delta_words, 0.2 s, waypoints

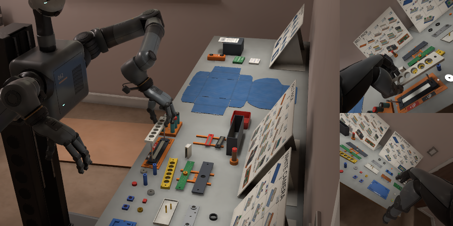R -302 680 1016, 0 100 0, 95 0 -31, 96, tips 17 -13 122, 29 106 123, 6 107 125, -18 107 121. L -54 805 1446, 1 100 0, -96 1 28, 26, tips 16 -24 123, 25 -66 124, 6 -67 124, -13 -42 57. Base. Camera 1789, -1 47 88, 100 3 0

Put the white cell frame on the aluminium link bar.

R right 0 L left 20 down 14 near 20 cw 1 close 14t503473491i499512496m500513495r500501500 B500500500
